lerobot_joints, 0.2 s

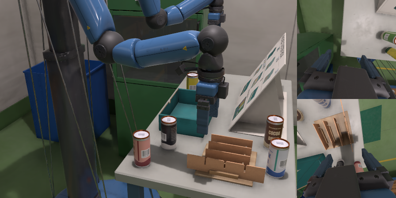R joints 5 20 87 0 -107 -5, 554 -253 1012, 0 0 -100, 0 -100 0, 94. L joints 47 13 103 0 -115 -47, 370 521 1041, 0 0 -100, 0 -100 0, 94. Torso joints 845. Base. Camera 747 -1038 1447, -39 82 -42, 91 42 -2
{"right_j1.pos": 4.7, "right_j2.pos": 20.0, "right_j3.pos": 86.6, "right_j4.pos": 0.0, "right_j5.pos": -106.6, "right_j6.pos": -4.7, "right_grip.pos": 100, "left_j1.pos": 46.6, "left_j2.pos": 12.7, "left_j3.pos": 102.6, "left_j4.pos": 0.0, "left_j5.pos": -115.2, "left_j6.pos": -46.6, "left_grip.pos": 100, "t1.pos": 845.0, "forward.pos": 0.0, "left.pos": 0.0, "turn_left.pos": 0.0}

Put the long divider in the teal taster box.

{"right_j1.pos": 4.5, "right_j2.pos": 19.9, "right_j3.pos": 86.9, "right_j4.pos": -0.1, "right_j5.pos": -106.7, "right_j6.pos": -4.6, "right_grip.pos": 100, "left_j1.pos": 46.8, "left_j2.pos": 12.8, "left_j3.pos": 102.5, "left_j4.pos": 0.1, "left_j5.pos": -115.1, "left_j6.pos": -46.8, "left_grip.pos": 100, "t1.pos": 845.0, "forward.pos": 23.7, "left.pos": 2.2, "turn_left.pos": 2.3}
